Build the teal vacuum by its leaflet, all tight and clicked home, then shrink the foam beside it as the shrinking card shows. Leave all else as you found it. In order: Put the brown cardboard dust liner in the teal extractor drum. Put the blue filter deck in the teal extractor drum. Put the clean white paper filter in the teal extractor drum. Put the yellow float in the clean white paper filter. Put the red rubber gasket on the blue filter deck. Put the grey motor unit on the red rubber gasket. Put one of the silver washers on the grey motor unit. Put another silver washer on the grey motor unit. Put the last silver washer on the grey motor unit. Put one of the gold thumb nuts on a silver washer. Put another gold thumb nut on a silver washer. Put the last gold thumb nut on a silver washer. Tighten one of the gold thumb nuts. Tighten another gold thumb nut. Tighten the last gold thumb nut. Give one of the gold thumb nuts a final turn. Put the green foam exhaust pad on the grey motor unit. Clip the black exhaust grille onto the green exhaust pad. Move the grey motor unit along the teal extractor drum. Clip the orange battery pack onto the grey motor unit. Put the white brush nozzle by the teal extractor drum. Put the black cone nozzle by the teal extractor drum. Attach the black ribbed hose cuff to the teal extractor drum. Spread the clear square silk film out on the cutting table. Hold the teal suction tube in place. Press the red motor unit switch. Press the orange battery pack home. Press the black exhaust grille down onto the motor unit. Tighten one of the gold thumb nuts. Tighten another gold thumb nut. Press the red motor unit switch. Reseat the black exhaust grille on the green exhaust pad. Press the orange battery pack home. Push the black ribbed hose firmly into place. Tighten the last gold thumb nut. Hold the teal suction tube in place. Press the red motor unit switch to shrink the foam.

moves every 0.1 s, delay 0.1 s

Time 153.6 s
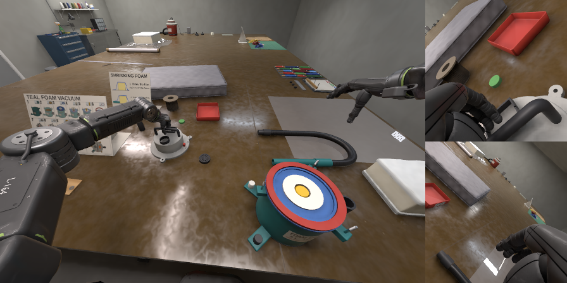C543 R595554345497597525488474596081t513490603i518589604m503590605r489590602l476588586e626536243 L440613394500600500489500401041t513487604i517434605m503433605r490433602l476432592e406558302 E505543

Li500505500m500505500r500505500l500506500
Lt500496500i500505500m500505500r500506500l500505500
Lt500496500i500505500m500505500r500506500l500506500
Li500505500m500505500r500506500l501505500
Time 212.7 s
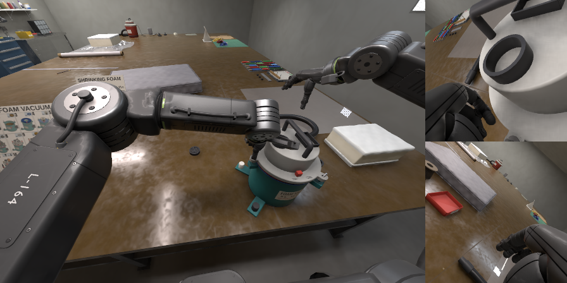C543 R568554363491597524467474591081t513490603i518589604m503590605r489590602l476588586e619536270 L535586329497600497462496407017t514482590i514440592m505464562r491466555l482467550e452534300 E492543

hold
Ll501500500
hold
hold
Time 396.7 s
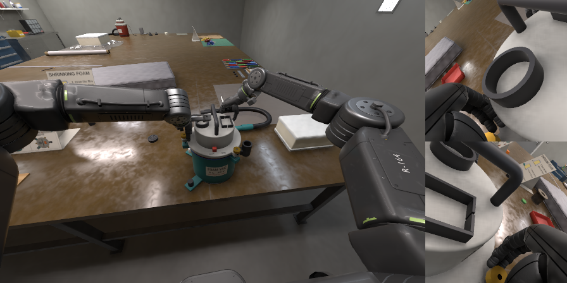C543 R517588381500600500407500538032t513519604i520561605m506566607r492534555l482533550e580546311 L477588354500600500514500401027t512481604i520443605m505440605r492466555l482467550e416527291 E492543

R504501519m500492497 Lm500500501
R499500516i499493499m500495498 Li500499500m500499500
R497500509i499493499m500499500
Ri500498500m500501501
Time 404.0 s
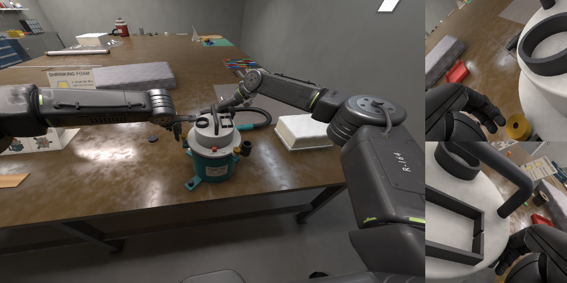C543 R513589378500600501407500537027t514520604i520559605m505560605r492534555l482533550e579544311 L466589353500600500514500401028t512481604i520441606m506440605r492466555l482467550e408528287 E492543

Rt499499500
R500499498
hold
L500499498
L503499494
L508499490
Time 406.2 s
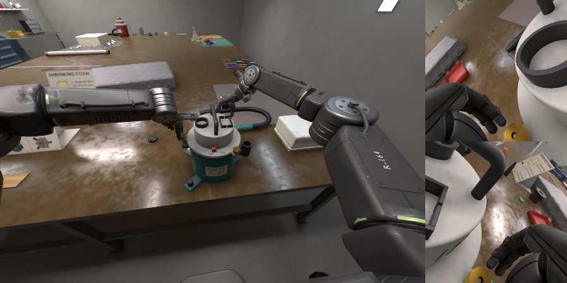C543 R514589386500600500407500538028t511518604i519558605m505559605r492534555l482533550e572547314 L467589355500600500514500401029t512482605i520441606m505440605r492466555l482467550e409529288 E492543

R498499478t506505501e516494493 L514498489
R503499481t506507500 L518499494
R510499488t503504500 L521500499i500503499
R515499496t500501500 L523500502i500507499
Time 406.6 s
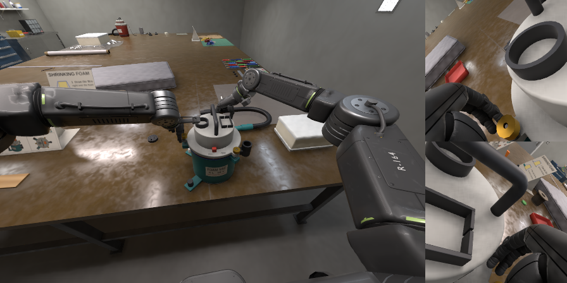C543 R513589379500600501407500538028t513519605i519559605m505560605r492534555l482533550e578545311 L470588351500600500514500401030t512481605i520435606m505440605r492466555l482467550e410527288 E492543

R516499505t499499500 L520499505
R514499512 L515499509i500505499m500504499
R512500517 L505499512i500501500m500506499
R509500520m499493498 L495500514i500499500
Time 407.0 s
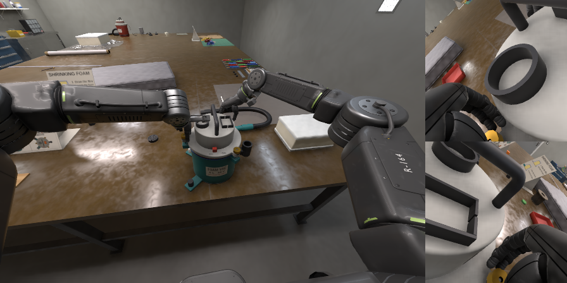C543 R517588381500600500407500537031t513519605i520560606m506566607r492534555l482533550e578546312 L477588354500600500514500401027t512481605i520443605m505440605r492466555l482467550e417528291 E492543

R504500519m499491498 L487500509m500501500
R498500516i499493499 L483500503m500499500
R491500509i499493499m500499500 L480499498i500499500
R485499501m500502501 L477499495t497498499e484499491
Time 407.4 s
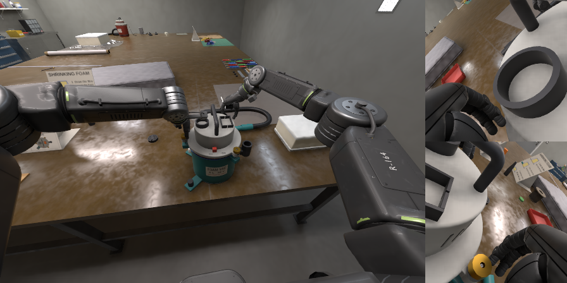C543 R518589387500600499407500538027t513519605i520561606m505558605r492534555l482533550e573547313 L473589357500600500514500401029t515483605i520441605m505441605r492466555l482467550e415529291 E492543

R483499491i500501500 L478499491t494496499
R485499484 L483500487t493493499
R489499480 L495500484t496493499
R492499478e515495494 L506499484t500499500
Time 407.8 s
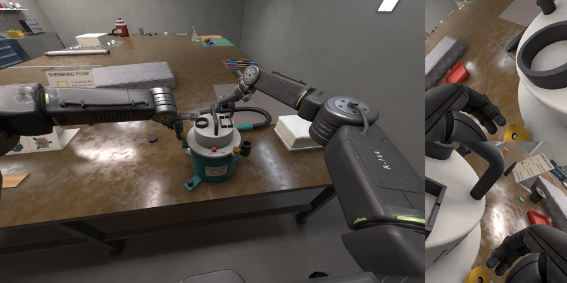C543 R514588386500600500407500538029t510518605i520559605m505559606r492534555l482533550e572546314 L467588355500600500514500401028t512481604i520441605m505441605r492466555l482467550e409528288 E492543

R498499478t506505500e515494494 L514498489
R503499481t506507500 L518499495
R510499488 L521500499t501501500
R516499496t500501500 L523500502500500500500i500507499
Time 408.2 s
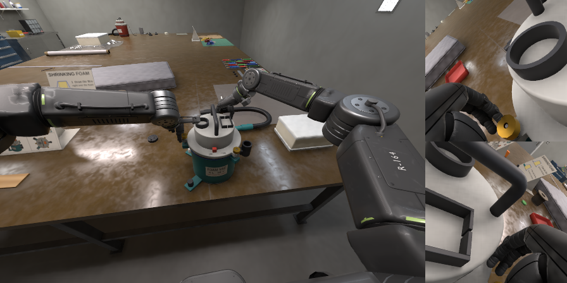C543 R513588379500600500407500538028t513519605i520560605m505559606r492534555l482533550e578544311 L470588351500600500514500401030t512480604i520435606m505441605r492466555l482467550e410527288 E492543

R517500505t499499500 L521499506
R513500512 L515499510i500505499m501504499
R511500517m500496499 L505499512i500501500m501505499
R509500520m500492498 L495500513i500499500
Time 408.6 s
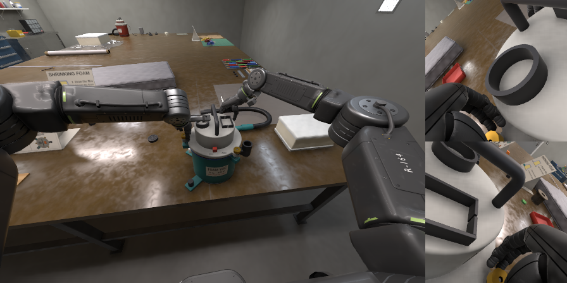C543 R517588380500600500407500537031t513520605i520560605m505566607r492534555l482533550e580545311 L476588353500600500514500401028t513481604i520442605m505439605r492466555l482467550e416528291 E492543

R504500519i499497500m500491498 L487500508e495501498
R498500516i499493499m500495498 L482500503m500499500e490499495
R490499508i499492499m500500499 L479499498
R485498501i500498500m500502501 L477499495
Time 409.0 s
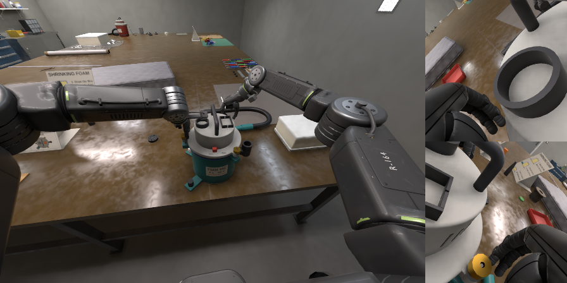C543 R518589387500600499407500538027t513519605i520561606m505557605r492534555l482533550e573547313 L473588357500600500514500401029t516483605i520441605m506441605r492466555l482467550e415528290 E492543

R483499491m500502501 L478500491t493496499
R485499484i500502500 L483500487t492493499
R489500480i500501500 L495500485
R492499478 L506499484t500499500
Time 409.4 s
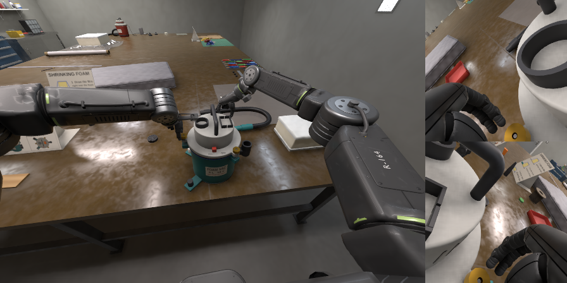C543 R514589386500600500407500538029t510518605i520559605m505559605r492534555l482533550e572546314 L467589355500600500514500401028t512481604i520441605m506440605r492466555l482467550e409528288 E492543

R498499478t506505500e515495494 L514498489
R503499481t507507499 L518499495
R510499488t503504499 L521499499t501501500
R516499496t500501500 L523500502
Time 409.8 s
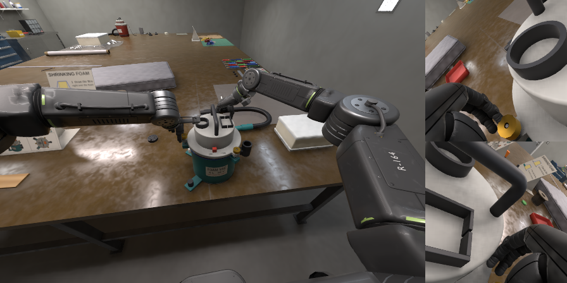C543 R513588379500600500407500538028t513519605i520560605m505559605r492534555l482533550e578544311 L470588351500600500515500401030t512480604i519436605m506440605r492466555l482467550e410528288 E492543

R517499505 L521499506i501507500
R513499512t499499500 L516499509m500504499
R511500518 L509499508i500501500m500505499
R509500520m499493498 Li500499500m500502500
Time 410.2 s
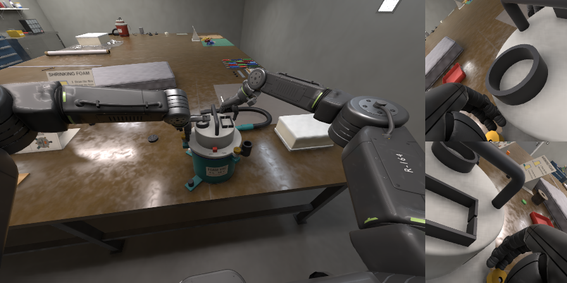C543 R517588380500600500407500537030t513520604i520559605m506566607r492534555l482533550e580545311 L476588353500600500515500401028t512481604i520442605m506439605r492466555l482467550e416528291 E492543

R504500519m499492498
R499500516i498494499 Li500499500m500499500
R497500509i498493499m500499500
Ri500498500m500501501
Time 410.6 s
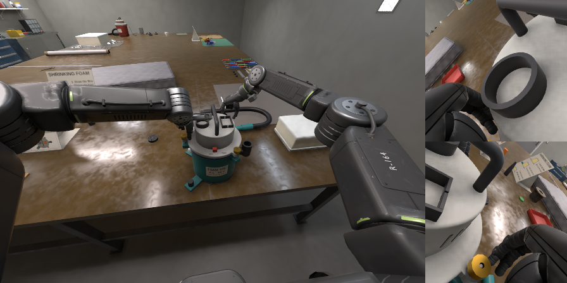C543 R519588387500600499407500538028t513519604i520561605m505558605r492534555l482533550e573547313 L477588355500600500514500401027t512481604i520441605m506441605r492466555l482467550e417529291 E492543

hold
Ri501501500
hold
hold
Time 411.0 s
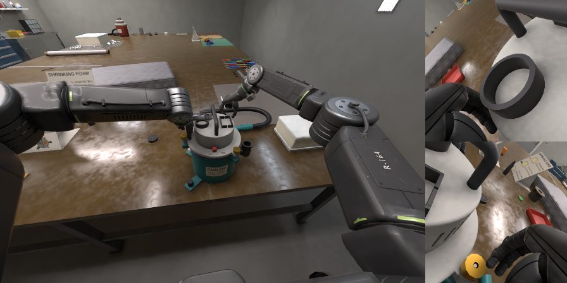C543 R518588388500600500407500538027t513519604i520559605m505559606r492534555l482533550e571547314 L477588355500600500514500401028t512481604i520441605m505440605r492466555l482467550e417529292 E492543

R499499499 L496500503e501499500
R498499499 L491500506
L486500505
R498499498 L481500501
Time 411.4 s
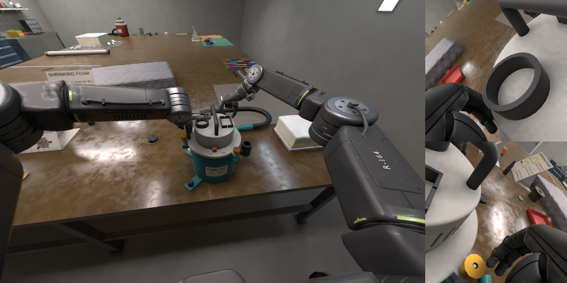C543 R517588388500600500407500538027t513519604i520559605m505559606r492534555l482533550e571547314 L476589356500600500514500401028t512481604i520441605m505440605r492466555l482467550e417528291 E492543

R493499497 L478500498
R488499495 L477500495
R485500490 L479500491t493497500
R486500484 L484500488t492494499
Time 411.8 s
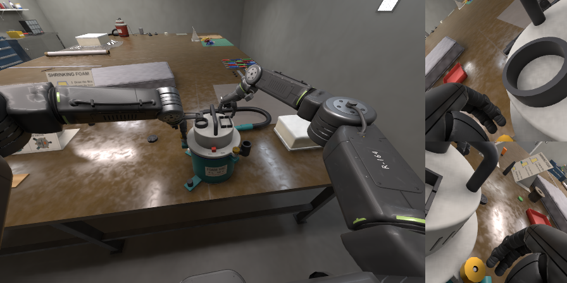C543 R515588388500600500407500538027t513519604i520559605m505559606r492534555l482533550e569547314 L470588356500600500514500401033t518486605i520441605m505440605r492466555l482467550e411529289 E492543

R489500480e513494496 L495500485
R492499477 L505499484t500499500
R498499477500499500500t507505500 L513498488
R503499480t508508500 L517498495
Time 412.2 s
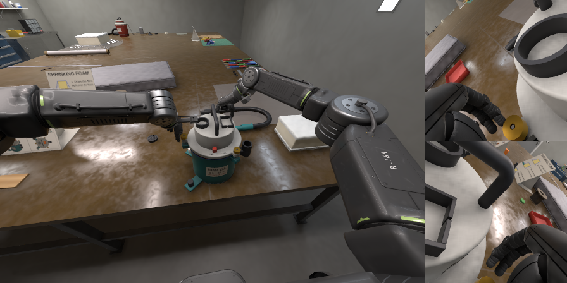C543 R512589382500600500407500538034t507513604i520559605m505559606r492534555l482533550e574545312 L468589351500600500514500401027t511480604i520441605m505440605r492466555l482467550e408528286 E492543

R510499488t504506500 L521499499t501500500e519498510
R515499496t500501500 L523500502i500507499e520499510
R516499505 L521499505i500508499m500501500e519501510
R514499512 L516499509i499506499e516503509
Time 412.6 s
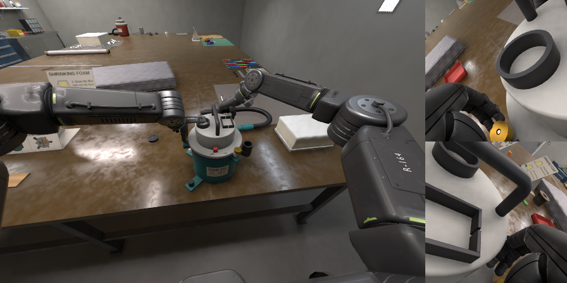C543 R516589378500600500407500537027t514520604i520559605m505560606r492534555l482533550e581545310 L475589352500600500515500401030t512481604i520440605m505436606r492466555l482467550e415527290 E492543

R512499518t499499500m500498499 L505499513i500501500m500506499
R509500520m499494498 L495500514i500498500m500502500
R503500519i499497500m499493498 L487500509
R497500516i498494499 L482500502
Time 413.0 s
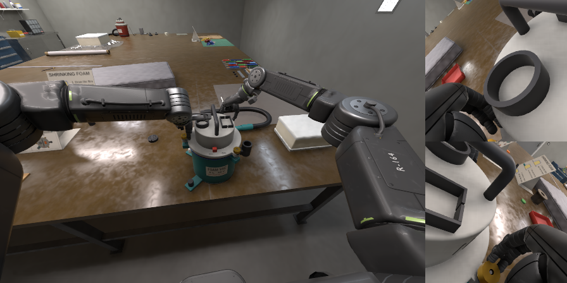C543 R518588384500600500407500536031t513519604i522565606m505561606r492534555l482533550e576546312 L476589356500600500514500401026t512481604i520442605m505441605r492466555l482467550e417528292 E492543

R490500508i498494499m501500500 L479499498
R484499500i499498500m500501500 L477499495
R483499491i500501500m500501500 L478499491t493497500
R485499484 L482500487t492495500
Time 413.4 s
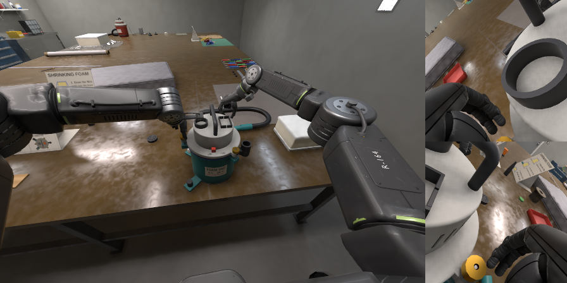C543 R515589388500600500407500537027t513519604i519558605m505559605r492534555l482533550e569547314 L470589356500600500514500401032t521485605i520441605m505441605r492466555l482467550e411529289 E492543

R488499480 L494500484t492493499
R492499478e516494495 L505500484t498498499e501495498
R498499478t507506500 L514499489t500500499
R503499480t508509500 L518498495t502501500
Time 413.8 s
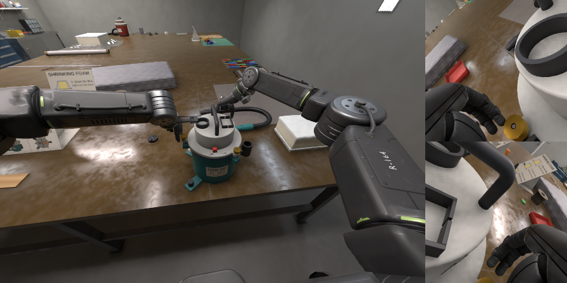C543 R512589383501600501407500537034t507513604i520560605m505559605r492534555l482533550e574545312 L468589351500600500514500401026t511479604i520441605m505441605r492466555l482467550e408528287 E492543

R510499488 L521499499
R515499496t500501500 L523500502i501506500
R516499505 L521500506i500507500
R514499512 L516499509i500506500
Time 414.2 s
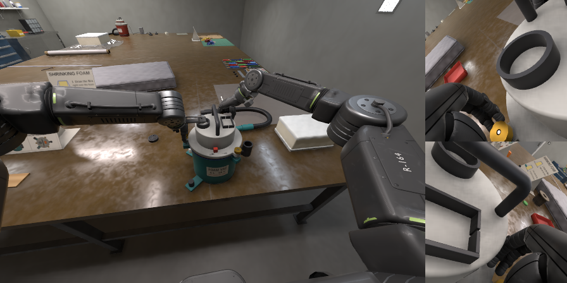C543 R515589378501600501407500537026t515521604i520560605m505559605r492534555l482533550e580544310 L474589351500600500515500401030t512480604i520438605m505437606r492466555l482467550e414528289 E492543

R511499517t499499500 L505499512i500501500m500505499
R509500519m500494499 L494499513i500499500m500502499
R503500519i499497500m500493499 L486500509m500500499
R497501516i499494500 L482500503m500499500
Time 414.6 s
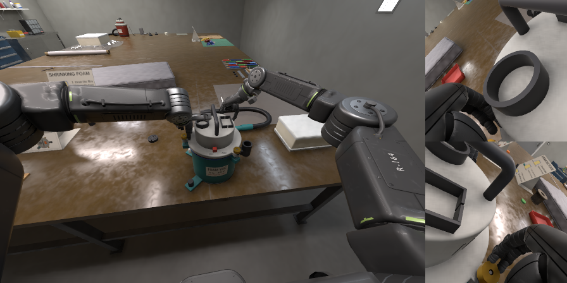C543 R518588384500600500407500536031t513520604i521565606m505561605r492534555l482533550e576546312 L476589356500600500514500401026t512481604i520442605m505441605r492466555l482467550e417529292 E492543

R490500508i499493500m499500500 L479499498i500499500
R484499501i500498500m500501500 L477499495e483500491
R483499491 L479499491t495495500e484497490
R486499484i500501500 L484500488t492492499
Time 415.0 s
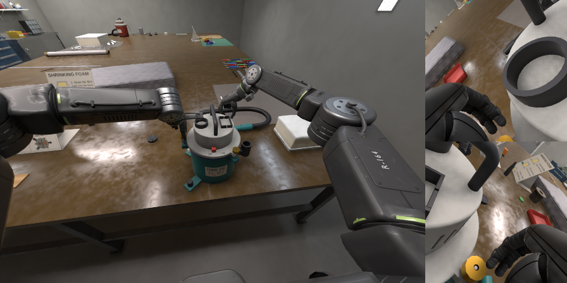C543 R515589388500600500407500537026t513519604i520558606m505559605r492534555l482533550e569547314 L470589356500600500514500401033t518486605i520441606m505440605r492466555l482467550e411529289 E492543

R489499480i500501500m500501500e514494495 L495500485t496493499
R492499477e515492494 L505499484t500499500
R498499477t507505500e516495494 L513498488
R503499480t508508500 L518499494t502502500
